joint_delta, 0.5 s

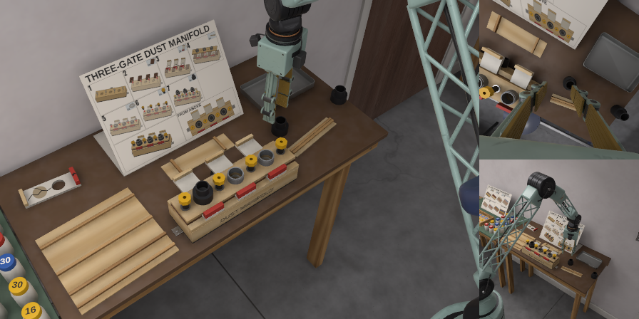R joints 11 39 100 1 42 -32, 802 -139 133, -1 2 -100, 35 -94 -2, 66. Torso joints 153. Camera 69 573 1117, 50 -40 -77, -61 -79 1

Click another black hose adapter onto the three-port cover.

R521534490486466532500
